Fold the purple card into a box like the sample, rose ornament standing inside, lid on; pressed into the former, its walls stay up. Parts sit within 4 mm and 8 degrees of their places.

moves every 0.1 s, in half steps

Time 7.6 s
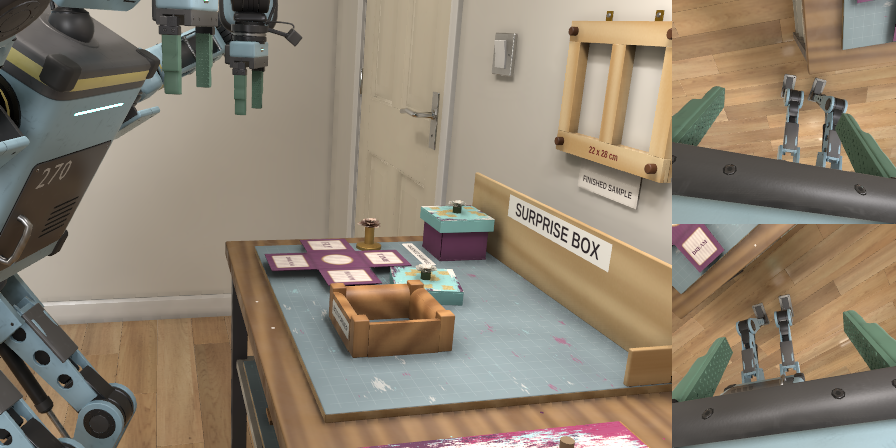C515 R450523493500600500486500401110e412493429 L459542595500600500486500401110e441505667

hold
B505498505
B517495519
B531491536
B544487549
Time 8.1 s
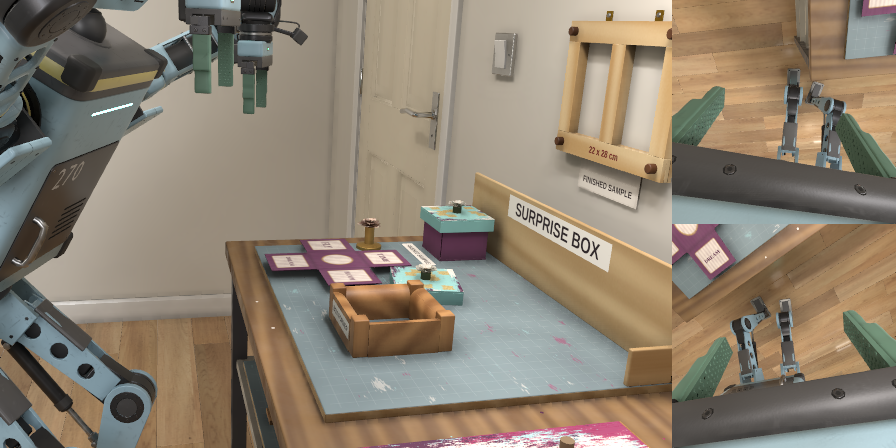C515 R462523496500600500493500400110e425493429 L463542598501600500493500400110e441505669

B550485555
B549486554
B541488546
B528492533
B512497515
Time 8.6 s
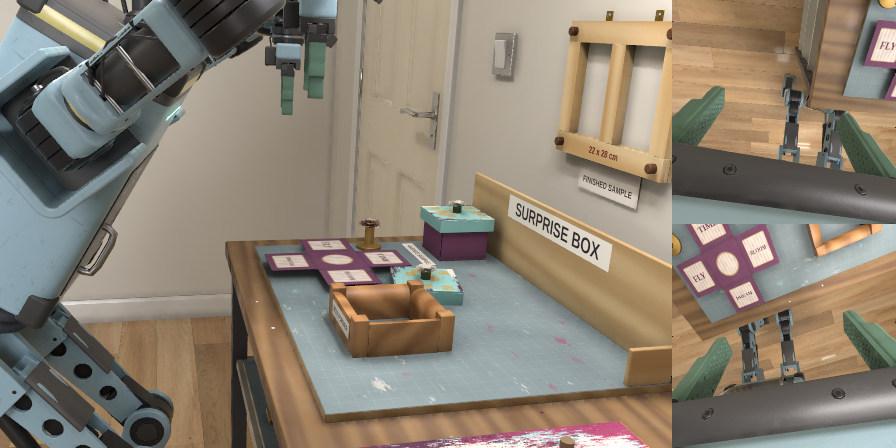C515 R492524504499600500509500400110e469493434 L476542606500600500509500400110e441505672

hold
hold
hold
hold
hold
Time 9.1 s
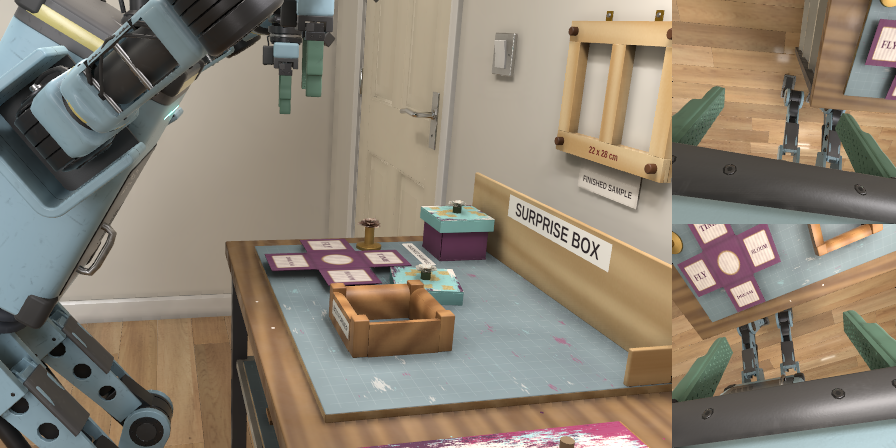C515 R491523505500600500510500400110e469493435 L476542606500600500510500400110e440505673

hold
hold
R508518511500498500500
R519538523500498500497
R529558533500496500500
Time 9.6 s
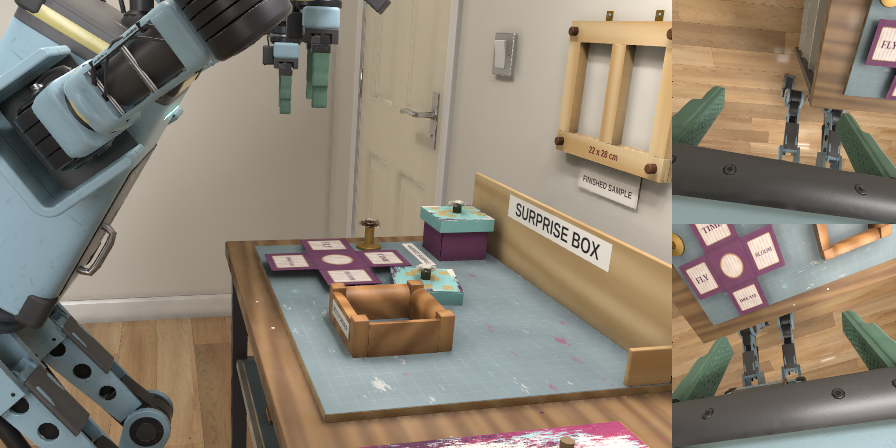C515 R494529508500600500511500401107e471494436 L475542606500600500510500400110e441505672

R535570541500494500500
R539576546500494500500e535522534
R540578548500496500497e534522537
R539578546502496499500e535528539
R540582548500494497500e537534540
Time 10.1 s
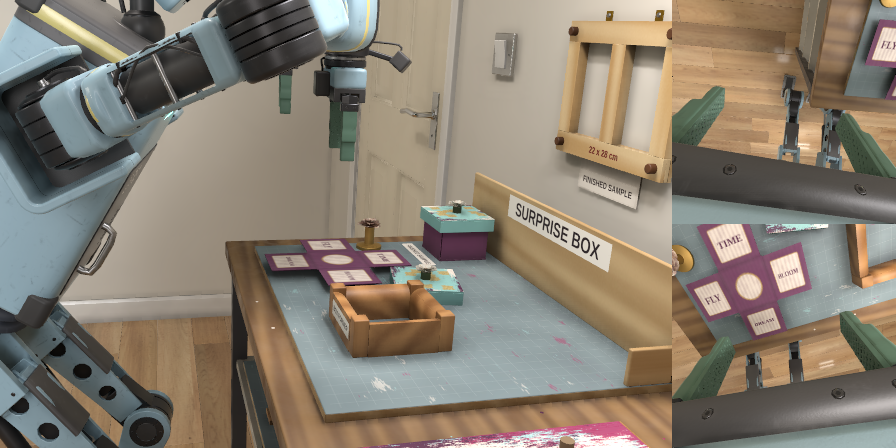C515 R504550521499600500516500401104e481501445 L475542606500600500510500400110e441505672

R540580548499494498500e535534544
R537580547500494500496e533536545
R540580548502494499500e530538545
R540578548502494499500e527536547
R537576545500494500500e526540553
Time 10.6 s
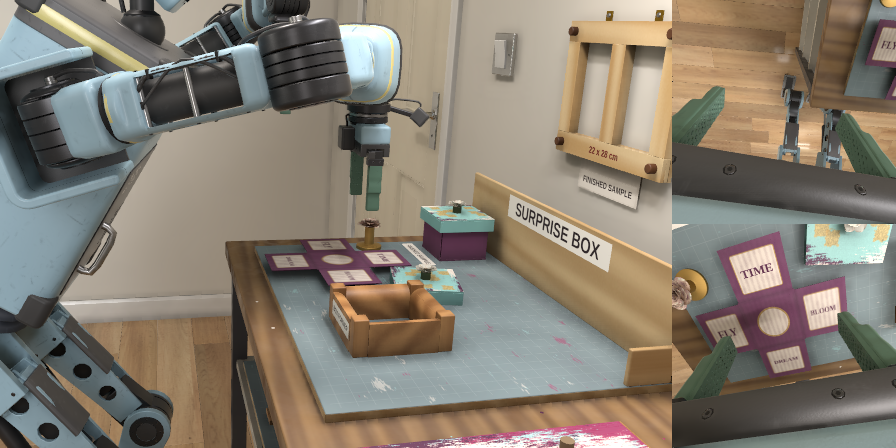C515 R514572534499600500522500402100e490511459 L475542606500600500510500400110e441505672

R536570543
R527556534500496497500
R519538523500496497497
R510520510
R504506502
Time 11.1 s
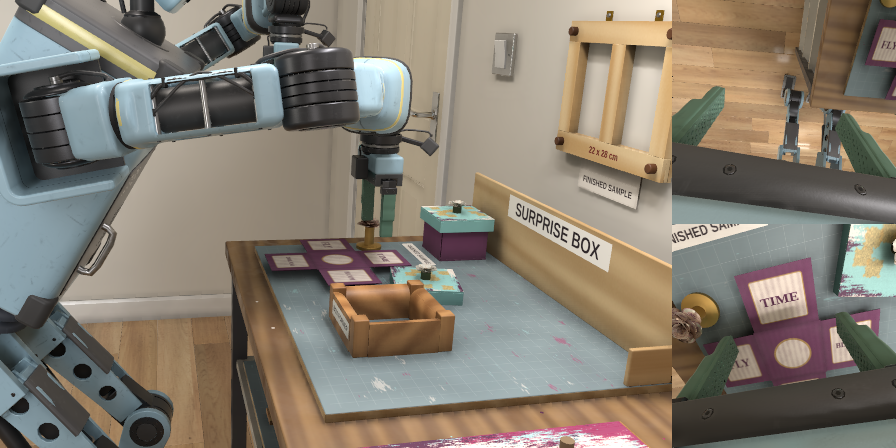C515 R519583541500600500525500403097e494519468 L475542606500600500510500400110e441505672

R500500500
hold
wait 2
R514520505
R527540507
R530558508
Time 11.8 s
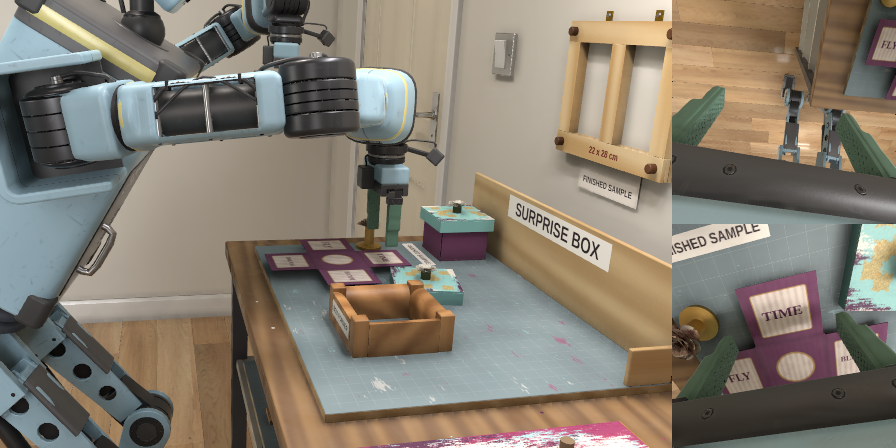C515 R523589542500600500525500403097e494522470 L475542606500600500510500400110e441505672

R525562507500500500497
R514554505
R506538501
R500518500
R500506500
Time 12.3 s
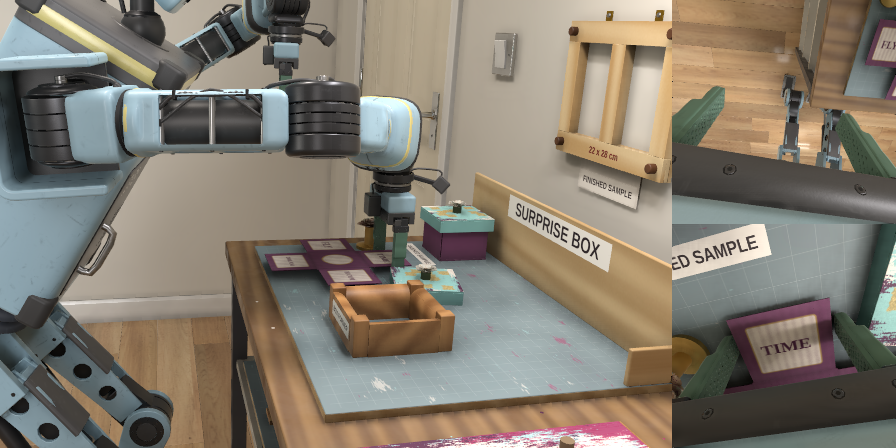C515 R525599543500600500525500403094e495529473 L475542606500600500510500400110e441505672

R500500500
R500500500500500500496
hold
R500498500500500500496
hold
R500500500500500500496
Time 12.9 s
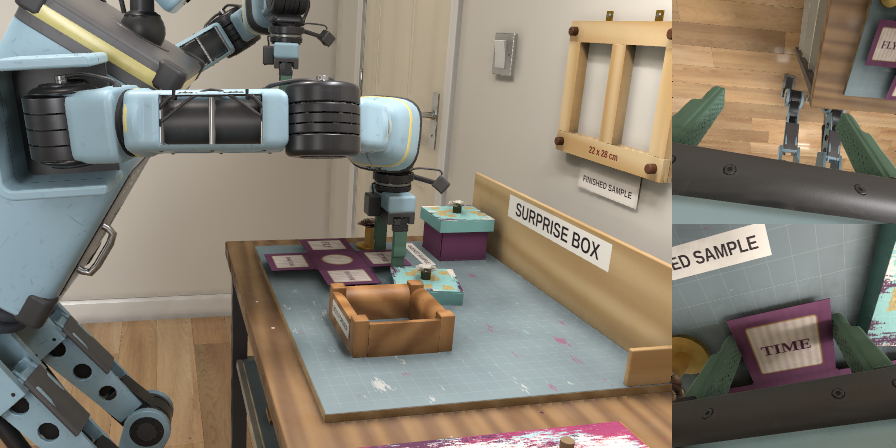C515 R525599543500600500525500403086e495529473 L475542606500600500510500400110e441505672

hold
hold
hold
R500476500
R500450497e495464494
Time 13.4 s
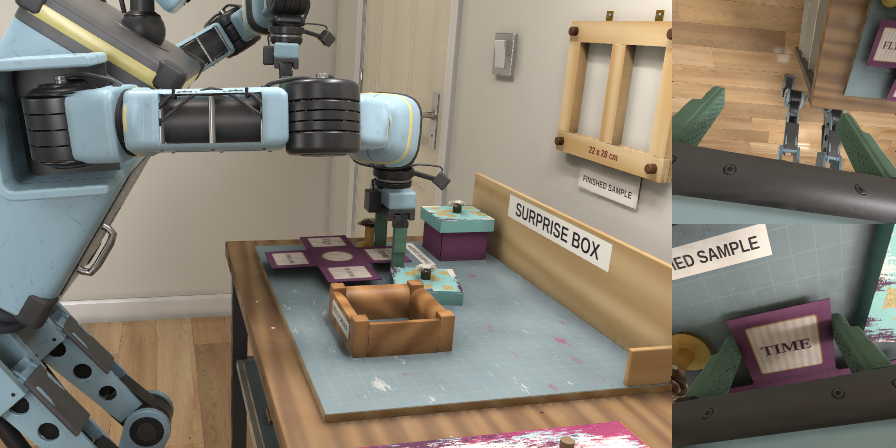C515 R525596543500600500525500403086e495528472 L476542606500600500510500400110e441505672

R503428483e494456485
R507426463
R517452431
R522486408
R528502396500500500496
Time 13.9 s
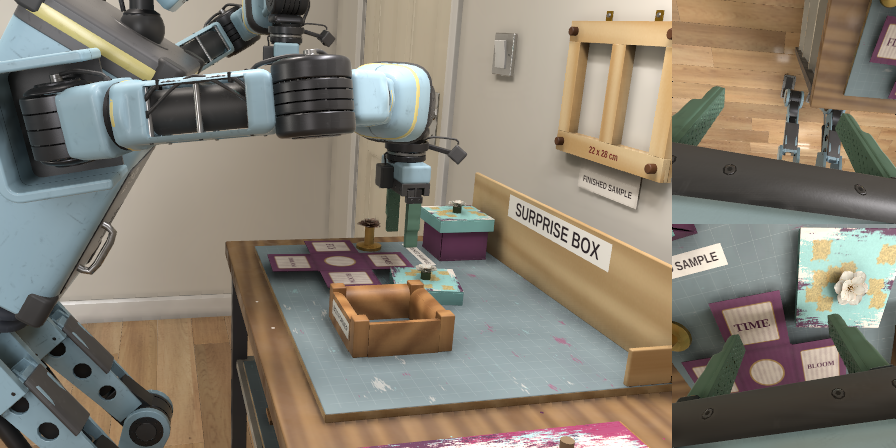C515 R530584526500600500525500403082e493520461 L475542606500600500510500400110e441505673

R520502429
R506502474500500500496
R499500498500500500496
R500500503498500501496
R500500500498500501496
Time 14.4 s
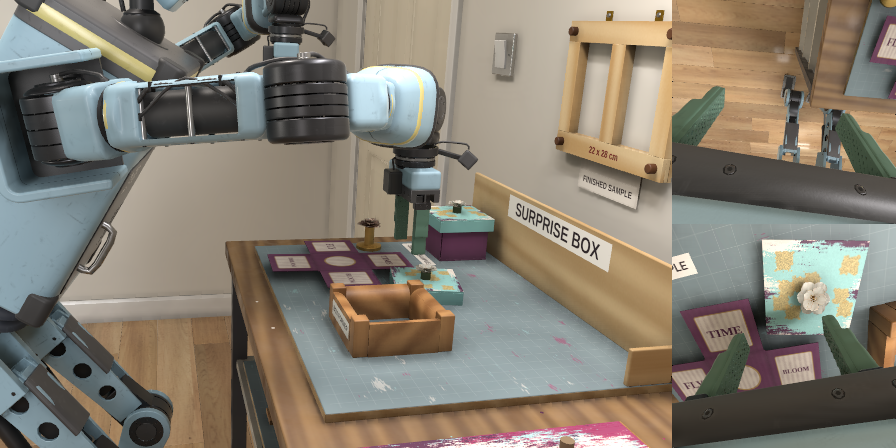C515 R531584520500600500525500403070e491521454 L475542607500600500510500400110e441505673

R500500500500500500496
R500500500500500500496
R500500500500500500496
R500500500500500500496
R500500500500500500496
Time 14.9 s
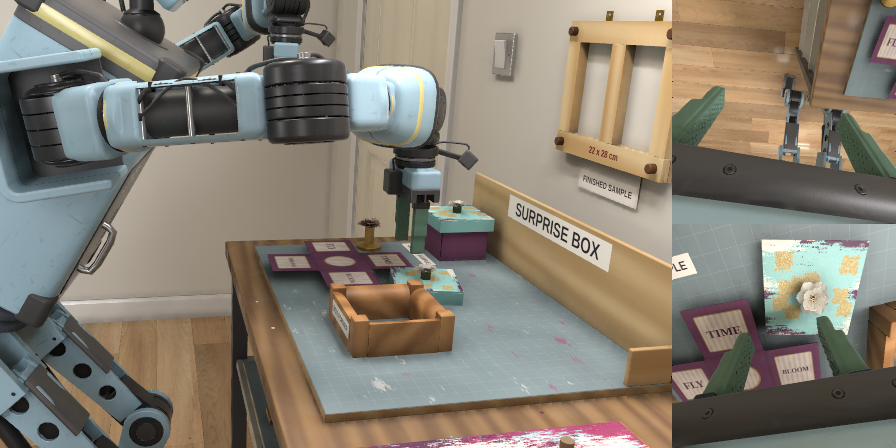C515 R531584520500600500525500403060e491521454 L475542606500600500510500400110e441505673

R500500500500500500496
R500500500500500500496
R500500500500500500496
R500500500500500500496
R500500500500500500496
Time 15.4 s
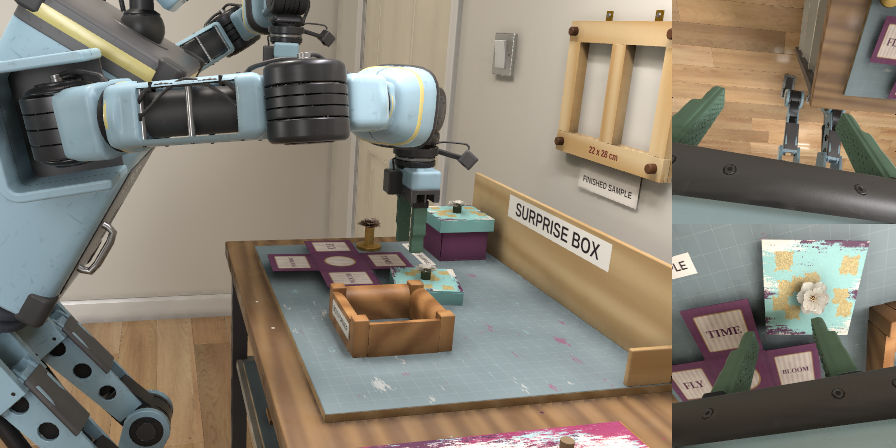C515 R531584520500600500525500403050e491521454 L475542606500600500510500400110e441505673

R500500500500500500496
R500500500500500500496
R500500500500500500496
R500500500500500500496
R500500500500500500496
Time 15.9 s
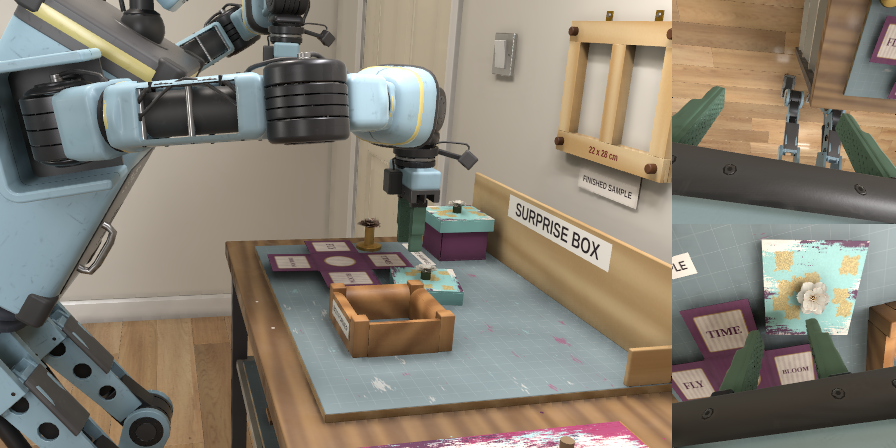C515 R531584520500600500525500403040e491521454 L475542606500600500510500400110e441505673

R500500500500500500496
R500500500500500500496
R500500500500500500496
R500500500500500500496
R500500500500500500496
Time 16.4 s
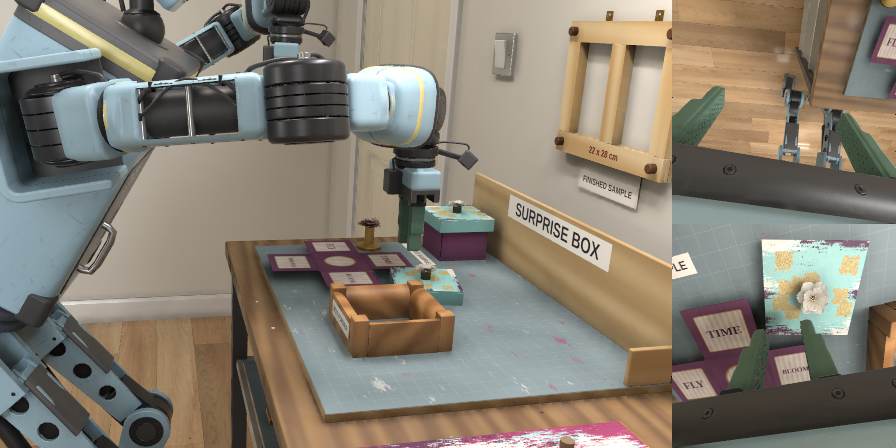C515 R531584520500600500525500403030e491521454 L475542606500600500510500400110e441505673

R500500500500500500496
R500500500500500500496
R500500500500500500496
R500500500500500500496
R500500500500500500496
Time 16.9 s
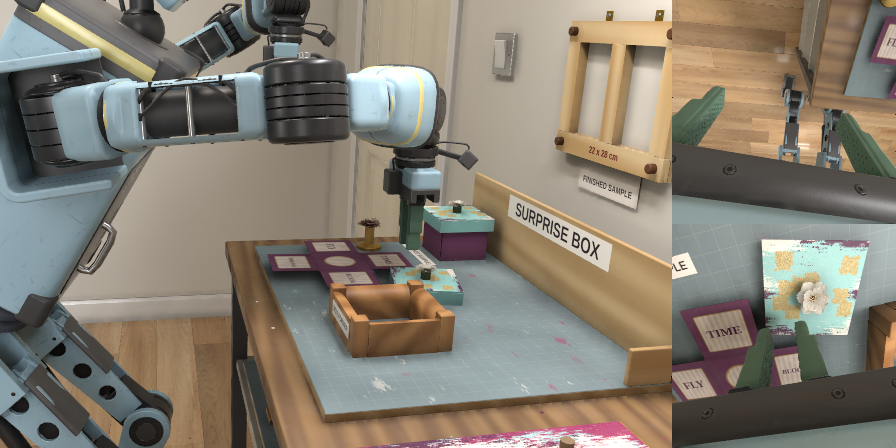C515 R531584520500600500525500403020e491521454 L475542606500600500510500400110e441505673

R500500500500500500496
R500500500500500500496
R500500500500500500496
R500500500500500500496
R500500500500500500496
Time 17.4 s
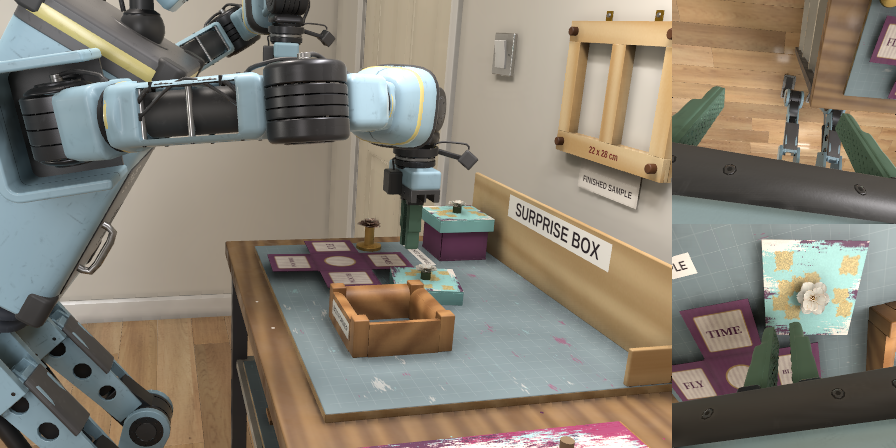C515 R531584520500600500525500403012e491521454 L475542606500600500510500400110e441505673

R500500500500500500497
R500500500500500500497
hold
R498500504500500500521
R491500521500502500500
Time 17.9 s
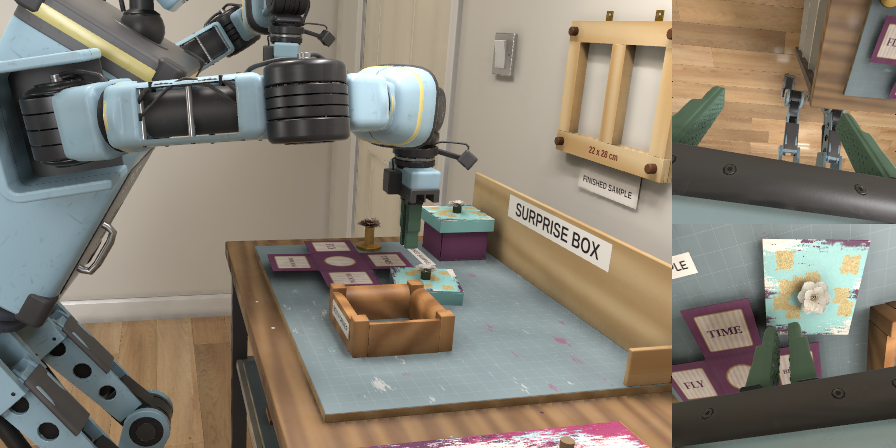C515 R531584520500600500524500403017e491521454 L475542606500600500510500400110e441505673

R481498546500504500540
R473498569500504500540
R471498576500504500540
R474500563500504500539
R481500546
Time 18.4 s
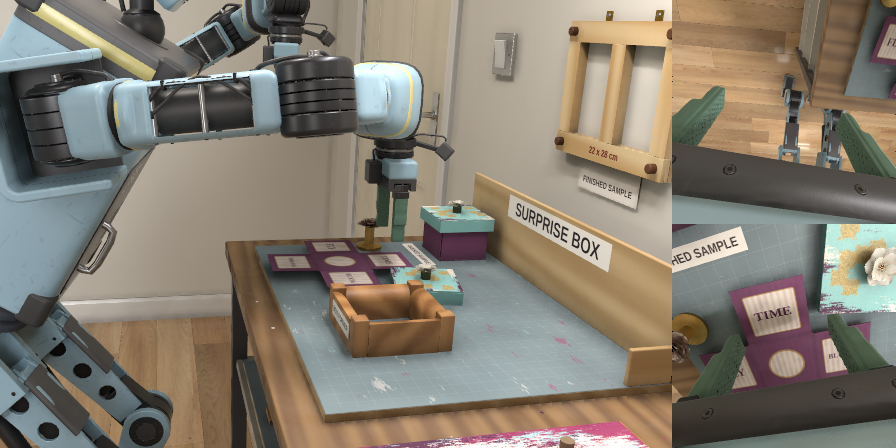C515 R524584537500600499521499402089e494521465 L475542607500600500510500400110e441505673

R492500523502502499500
R497500507
hold
hold
R515516504
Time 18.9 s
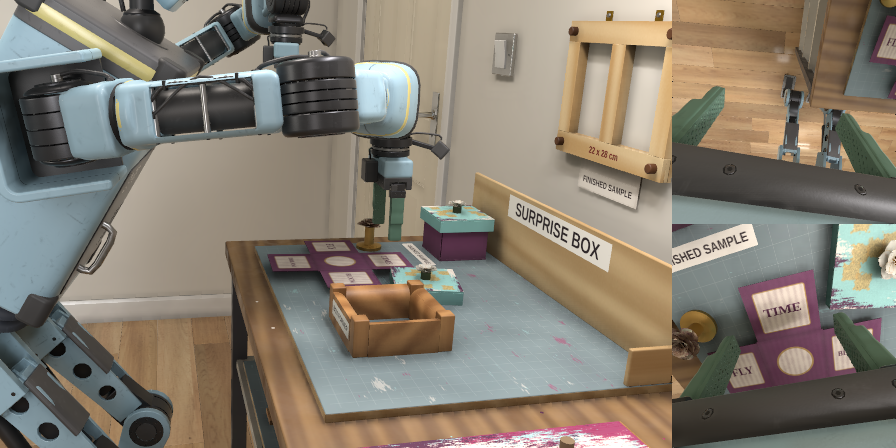C515 R524584539501600500520500402092e494521467 L475542606500600500510500400110e441505672

R529534506
R532546506
R525544507
R512538503e503512515
R503532500500500500497e502512506
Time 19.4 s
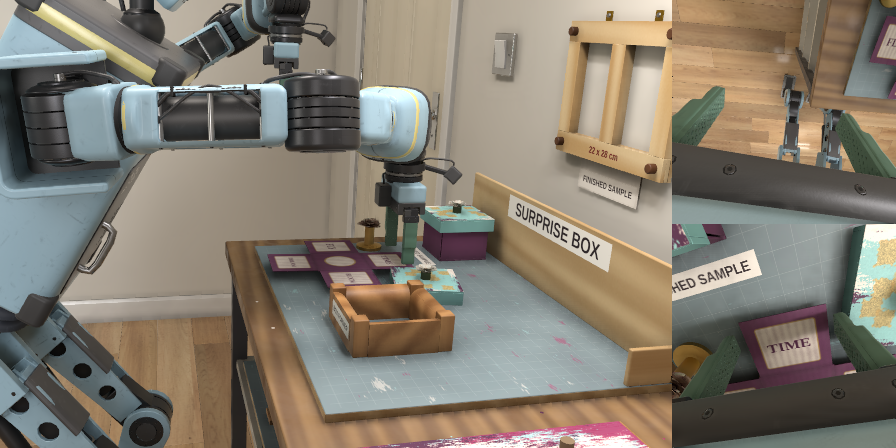C515 R530595540500600500520500402092e495527472 L475542606501600500510500400110e441505673

R502526499e501512502
R502526499
R500512500
hold
R500500500
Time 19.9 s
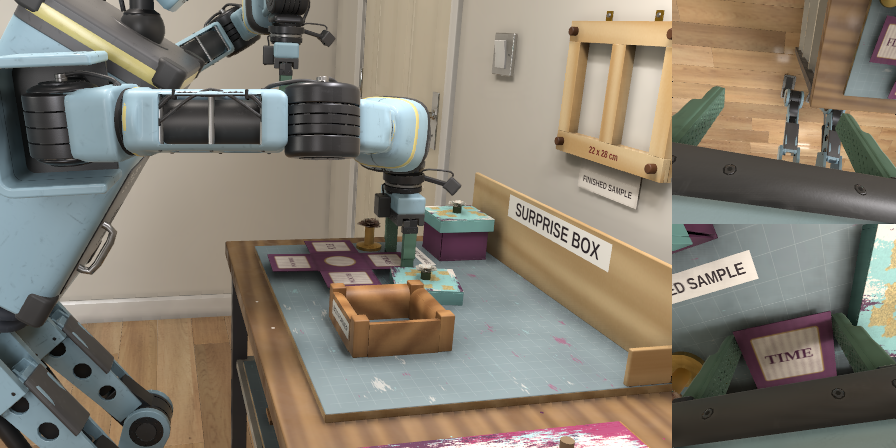C515 R529599540500600500520500402089e495529472 L475542606500600500510500400110e441505673

R500500500500500500496
hold
R500500500500500500496
hold
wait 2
R500482500
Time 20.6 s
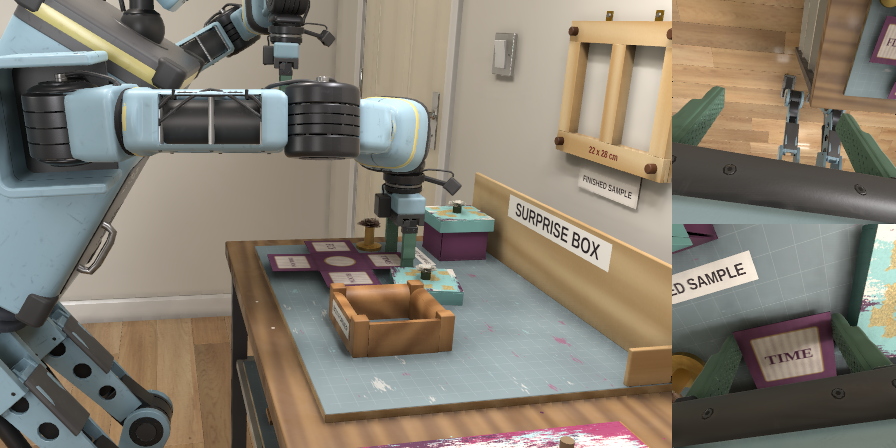C515 R530599540500600500520500402086e495529472 L475542606500600500510500400110e441505673

R500462500
R500442500
R500436500
R500444500
R500458500
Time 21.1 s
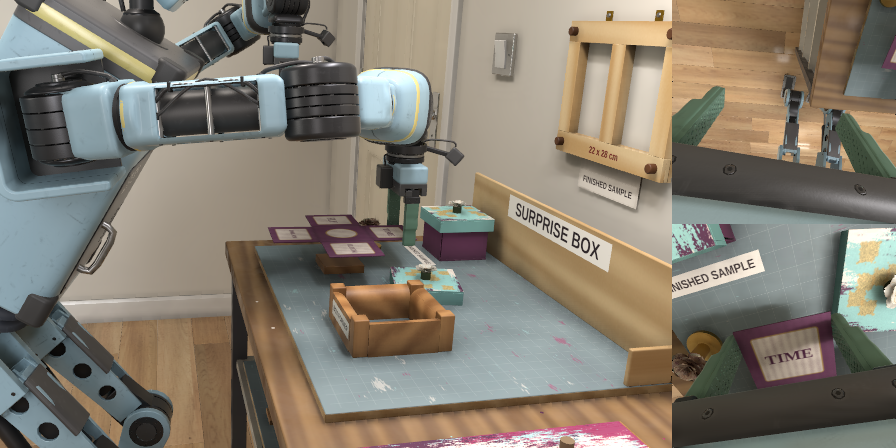C515 R530585540500600500520500402086e495522471 L475542606500600500510500400110e441505673

R498478501
hold
hold
hold
R505502479
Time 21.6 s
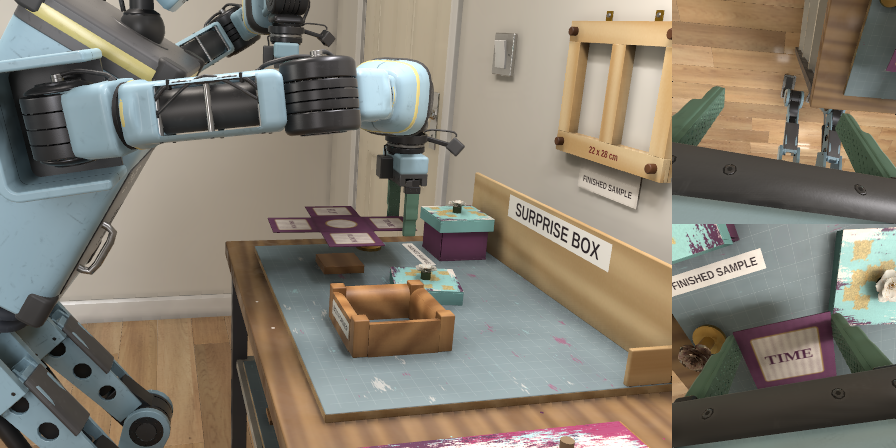C515 R530582540500600500520500402086e494521471 L475542606500600500510500400110e441505673

R510500453
R514500428
R515500412
R518500403e481496427
R520502401e478496432
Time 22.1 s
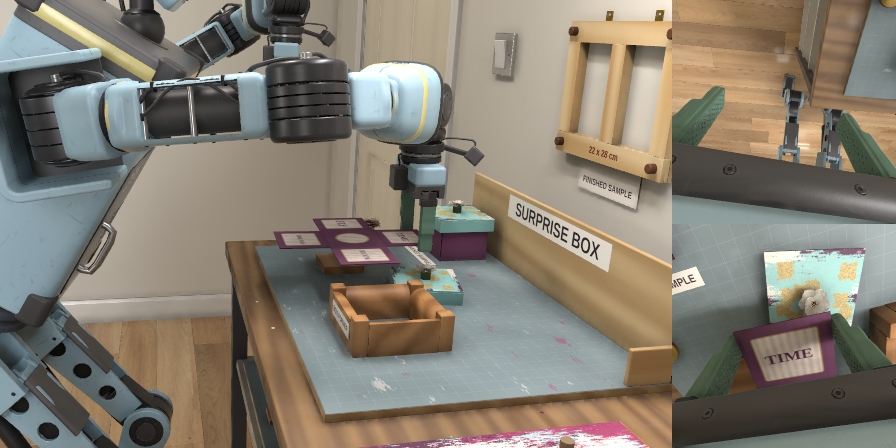C515 R534583518500600500520500402086e491521455 L475542606500600500510500400110e441505673

R519502404
R520504401500498500500
R520506401
R520508401500498500500
R518510405
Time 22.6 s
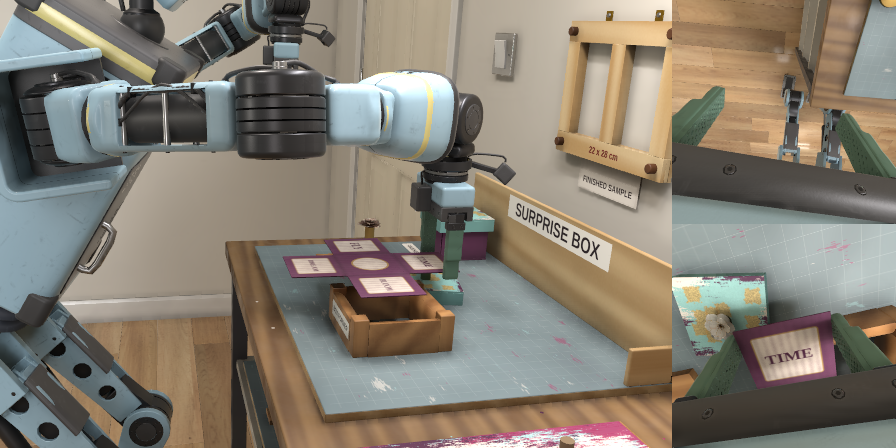C515 R540584491500600501522500402086e485523439 L475542606500600500510500400110e441505673

R517510411498498501500
R515506429e483498473
R512504452499498498500
R505500476
hold
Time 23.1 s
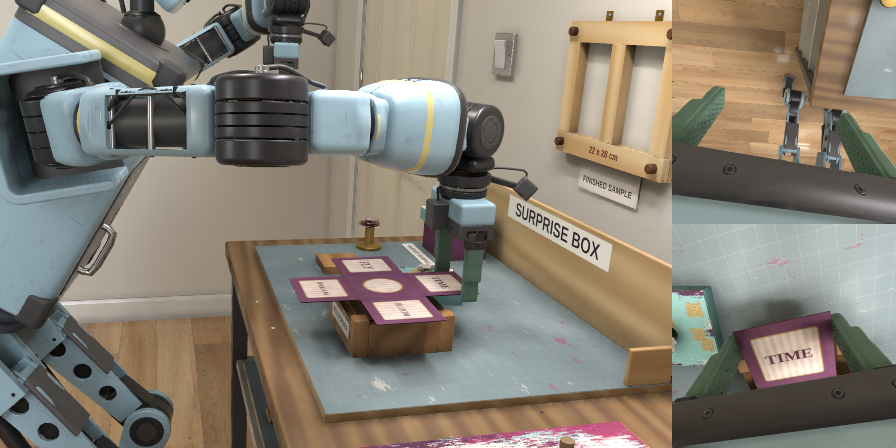C515 R543585477501600500523500403086e480524432 L475542606500600500510500400110e441505672

R500500500
hold
R501502502
R510512500
R517522500
R513526501
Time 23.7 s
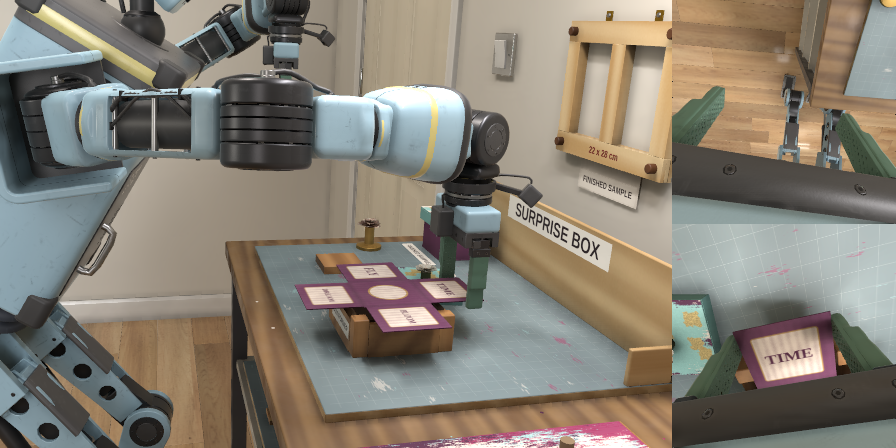C515 R545589478500600500523500403086e481525433 L475542606500600500510500400110e441505672

R506522501
R500512500
hold
R500500500
hold
R500500500500500500510
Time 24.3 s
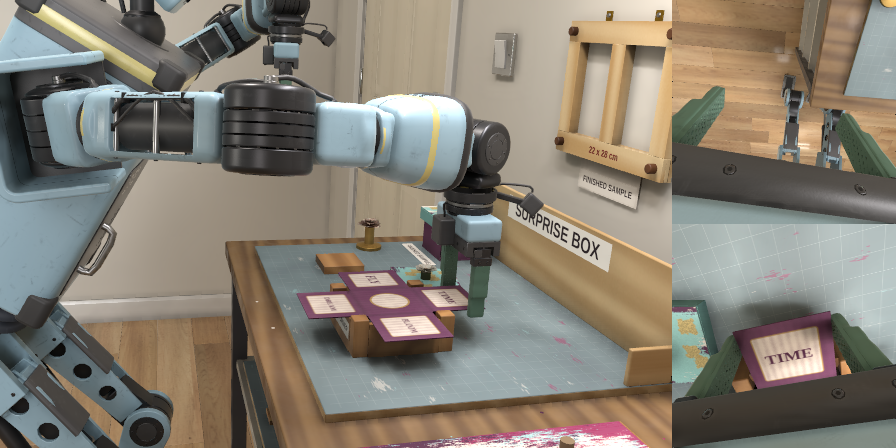C515 R546591478501600500523500403086e482527434 L475542606500600500510500400110e441505672

hold
hold
hold
R500496500
R497478500
R489462498500500500470
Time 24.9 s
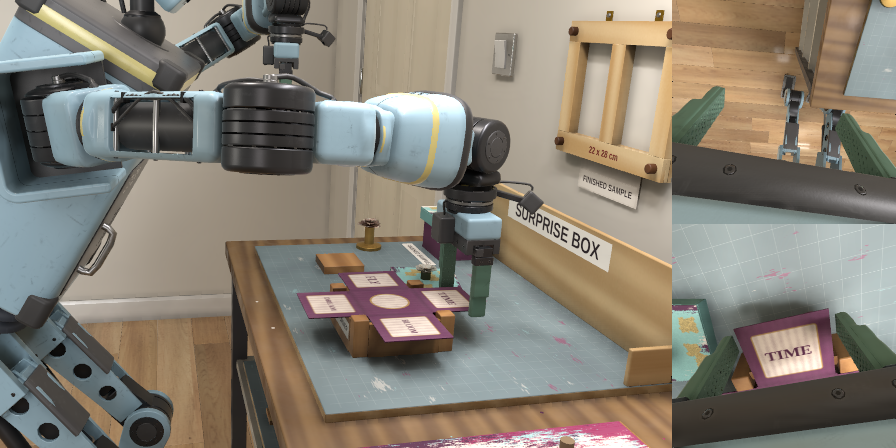C515 R546590477501600500523500403096e481526433 L475542606500600500510500400110e441505672

R459466491
R424484481500500500460
R409496477500500500467
R411502480501500502500e447500444
R429506485e454498457
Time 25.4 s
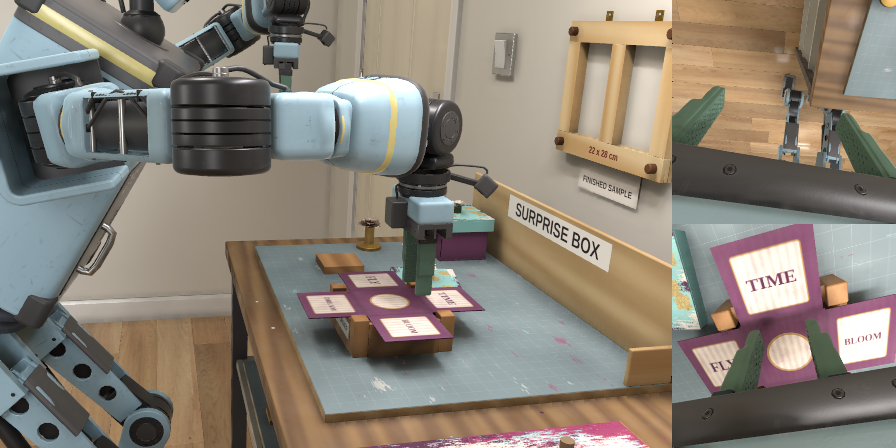C515 R527584473501600500523500403042e470524420 L475542606500600500510500400110e441505672

R450508489501498502500
R474506494
hold
hold
R500500500
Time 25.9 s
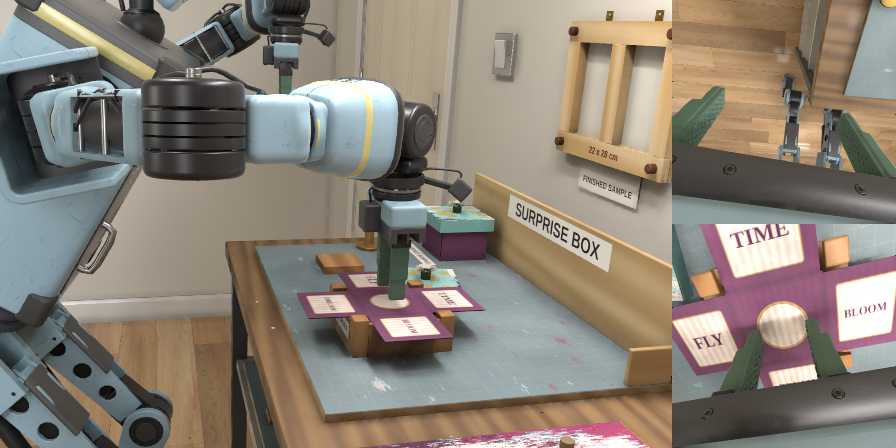C515 R521585471501600500524500403042e466524416 L475542607500600500510500400110e441505673

R500502500
R500516500
R501530502
R500534500
R500532500
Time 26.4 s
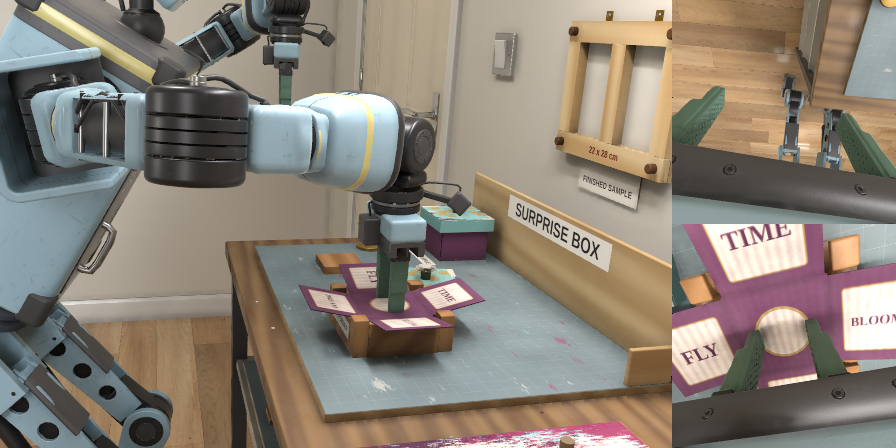C515 R521590471501600500524500403042e466526416 L475542606500600500510500400110e441505673

R500534500
R499540498
R500544497
R500544500
R500534500
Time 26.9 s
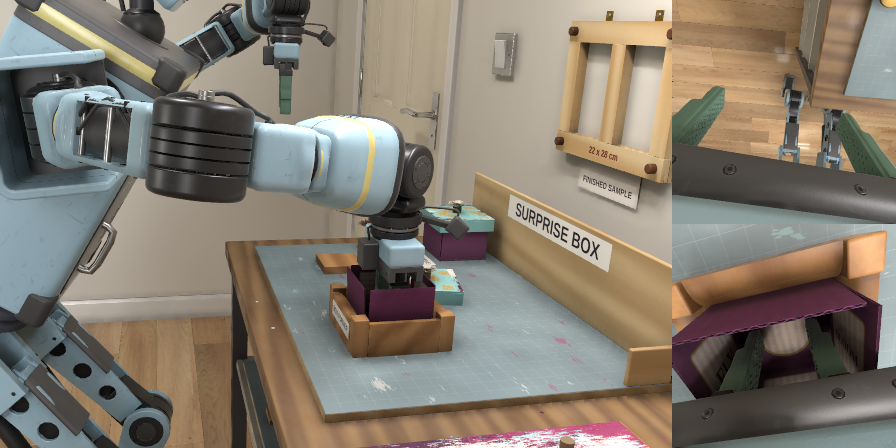C515 R521598471500600500525500403042e467529416 L475542606500600500510500400110e441505673

R500520500
R500510500
hold
hold
R500484500
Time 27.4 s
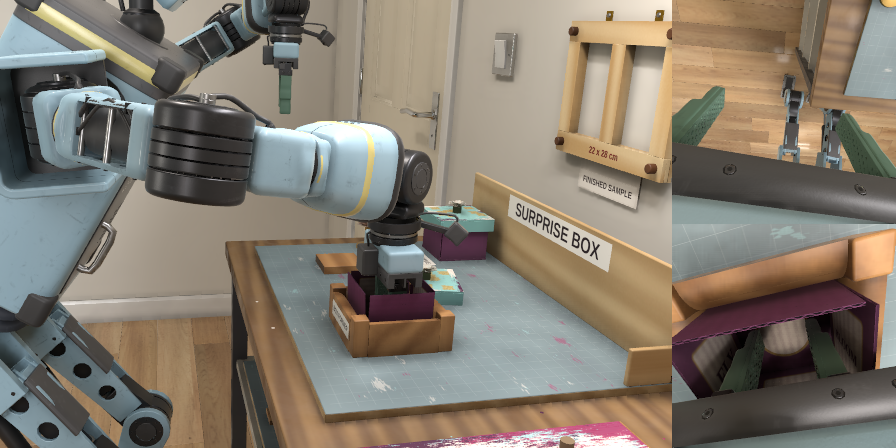C515 R520600471500600500524500403042e467530416 L475542606500600500510500400110e441505673

R500458500
R500428500500500500500e496468498
R498412501
R499408516
R499418536
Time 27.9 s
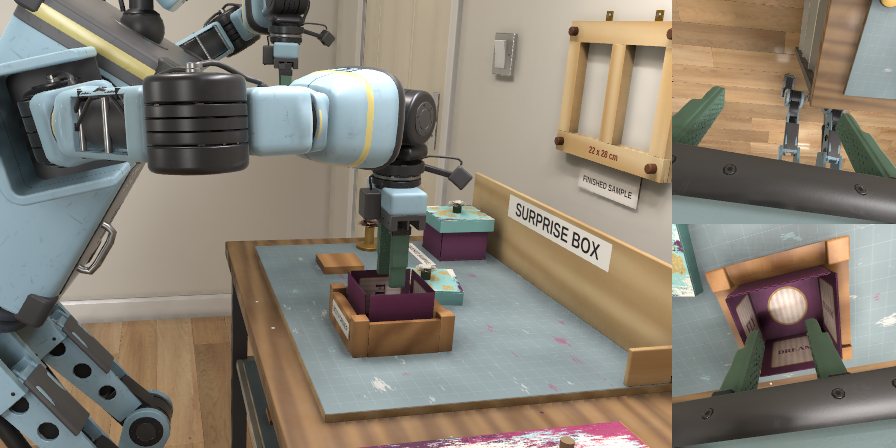C515 R520582473500600500524500403042e466523417 L475542606500600500510500400110e441505673

R498448566
R497478588e546478550
R497496601e551478560
R497500601500500500503
R497502601
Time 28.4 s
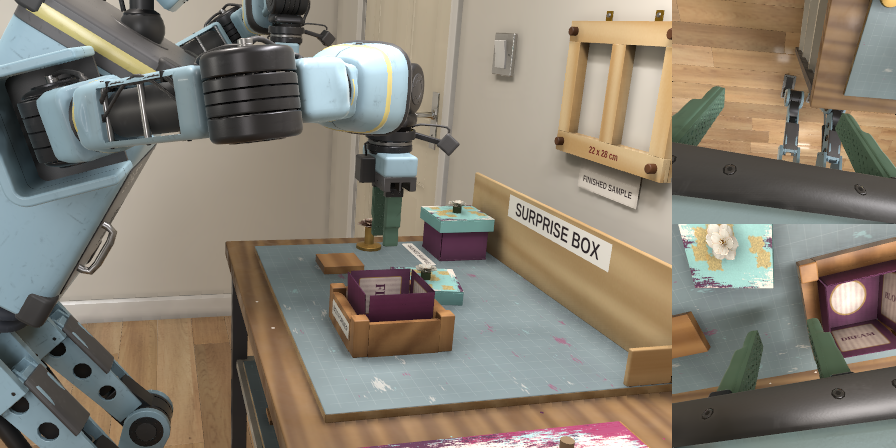C515 R519575496500600500524500403045e478517430 L475542607500600500510500400110e441505673

R497504601
R496504600
R495504602500500500503e539490581
R495504602e535488586
R497504601
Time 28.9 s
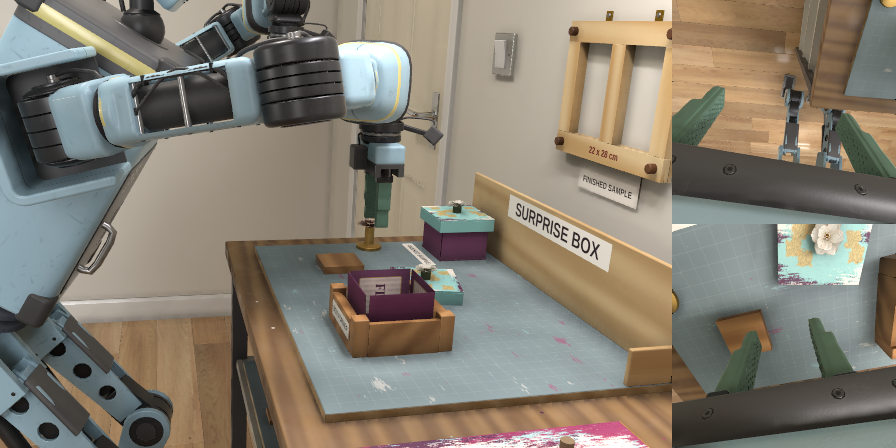C515 R518576523500600499524499403048e489516452 L475542606500600500510500400110e441505672

R499504600
R497506601502500499504
R497504601
R497504601e508498593
R496504597
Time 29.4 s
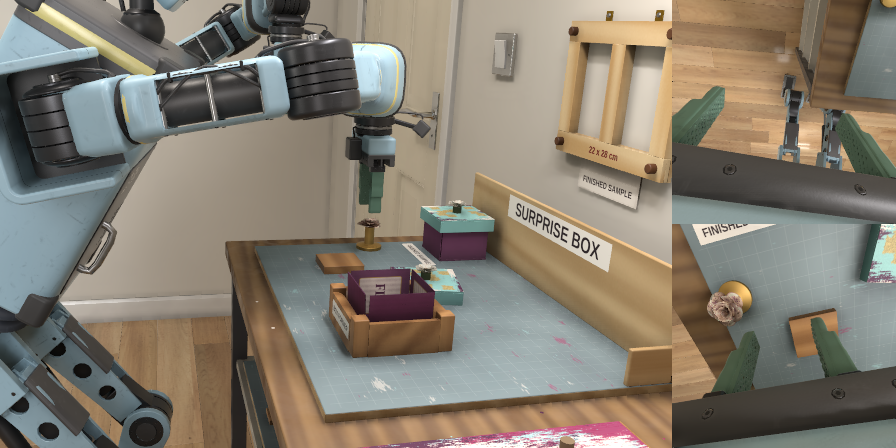C515 R516577554500600500524500403052e494516477 L475542606500600500510500400110e441505673

R497504591
R499502573
R498502551500500500503
R499500526
R500500507
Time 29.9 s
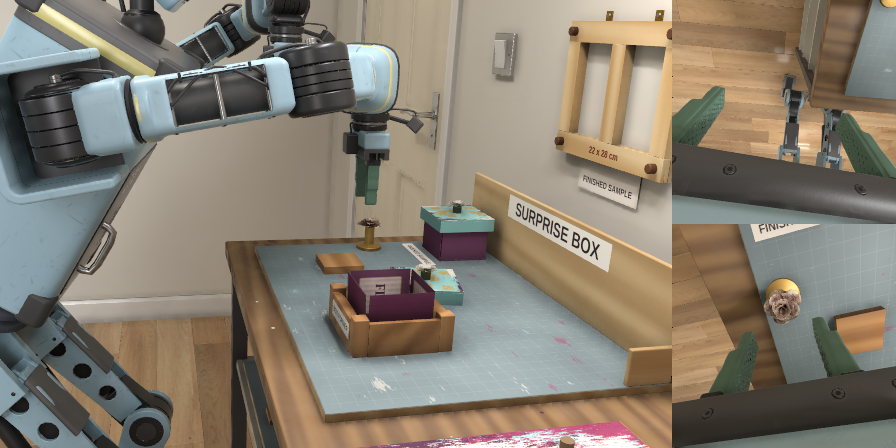C515 R515578568500600500524500403055e493518494 L475542607500600500510500400110e441505672

hold
hold
hold
hold
R509520499
R517542500
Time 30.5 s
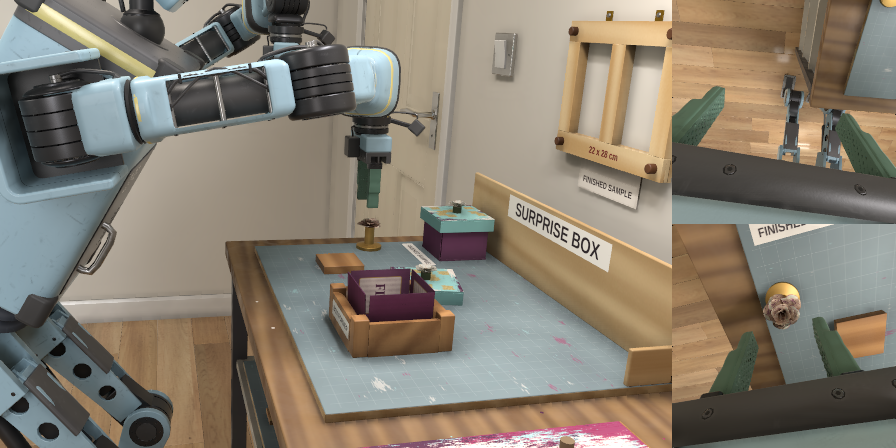C515 R517580568500600500524500403055e493519494 L475542606500600500510500400110e441505672

R513556501
R506556501500500500497
R503548500
R501534502
R500518500
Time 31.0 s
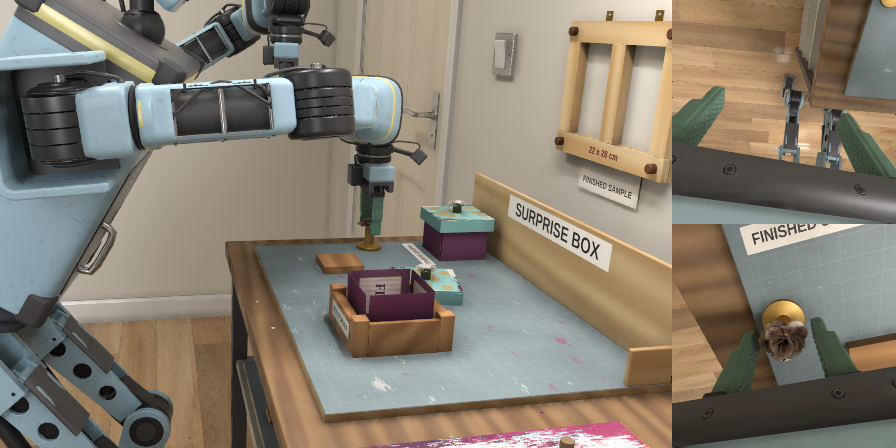C515 R518593568500600500524500403052e494526495 L475542606500600500510500400110e441505672

hold
hold
R500500500500500500497
hold
R500500500500500500497
hold
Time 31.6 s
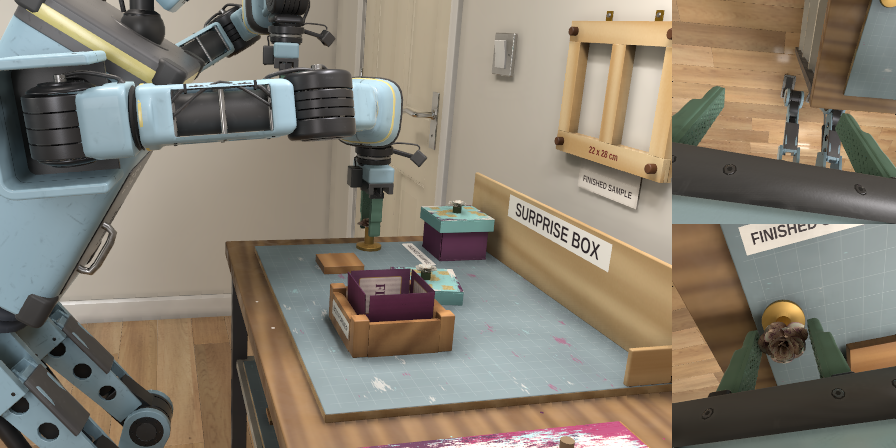C515 R518593568500600500524500403045e494526495 L475542606500600500510500400110e441505672

R500500500500500500497
hold
R500500500500500500497
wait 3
R500478493
R500456483
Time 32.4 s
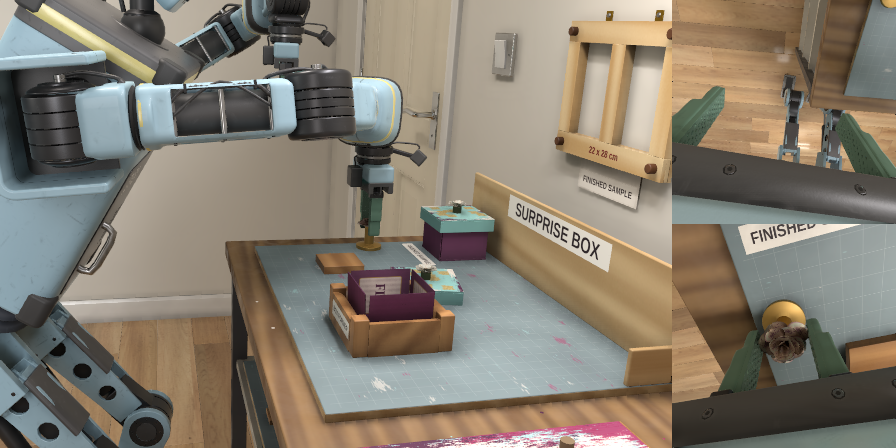C515 R518593568500600500524500403043e494526494 L475542606500600500510500400110e441505672

R500432470
R499422458
R499426441e495450439
R500438426
R501458410
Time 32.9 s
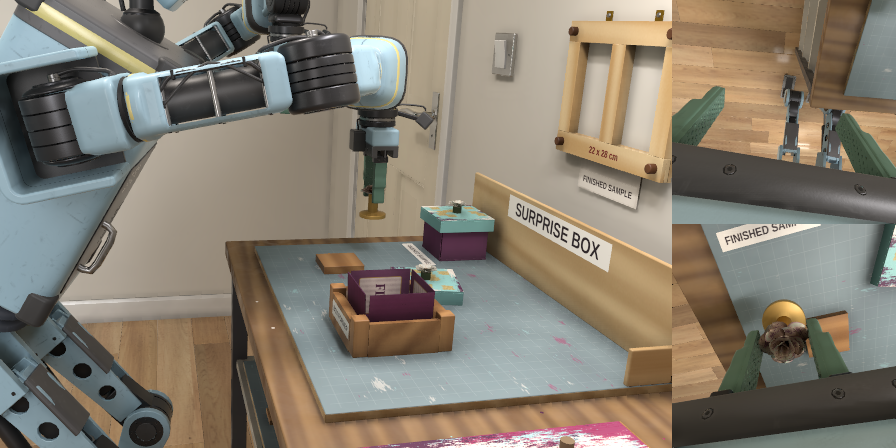C515 R518573554500600500524500403043e493514480 L475542607501600500510500400110e441504673

R499478404
R500490401
R501498400
R500502398e476502409
R500502398e471502412
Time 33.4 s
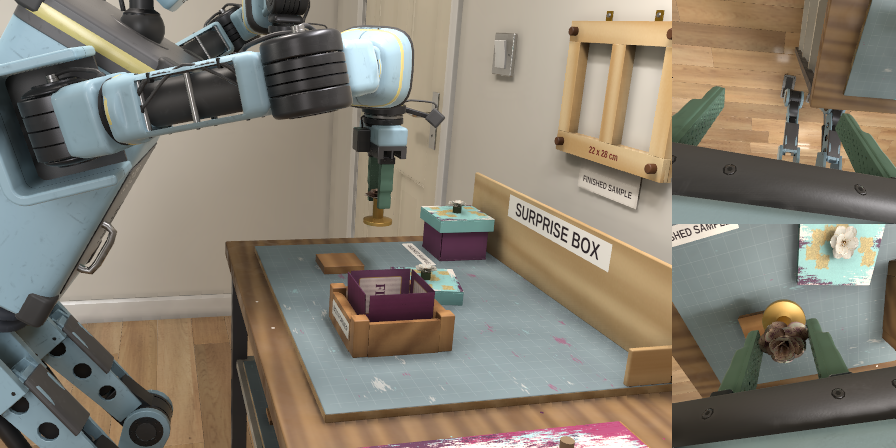C515 R519570530500600500524500403043e490513455 L475542606500600500510500400110e441505673

R501502400e466502416
R502502397
R500502398
R499502400
R500502401
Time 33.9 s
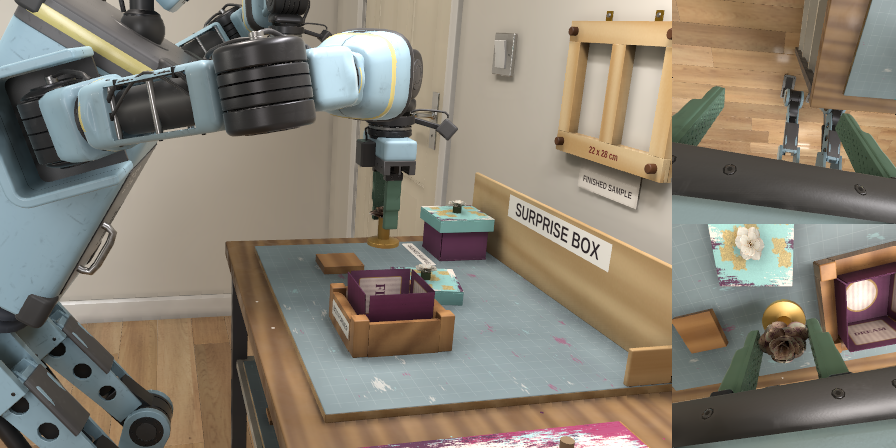C515 R520570500500600500524500403043e479516433 L475542606500600500510500400110e441505673

R501502400
R503502402500500500500e450508442
R502500407
R500500428
R501502450
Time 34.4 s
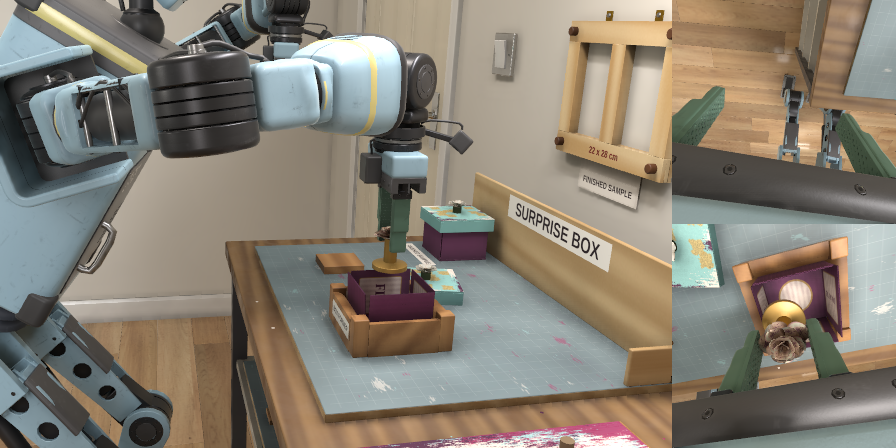C515 R520571475500600500524500403043e467519418 L475542606500600500510500400110e441505673

R501500474
hold
hold
hold
hold
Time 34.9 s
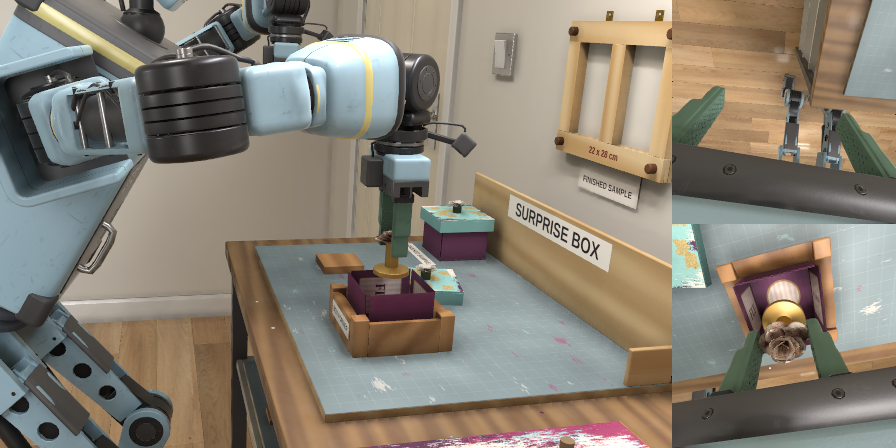C515 R520571471500600500524500403043e465520416 L475542607500600500510500400110e441505673

R500518500
R500536500
R500550500
R500554500
R500558500
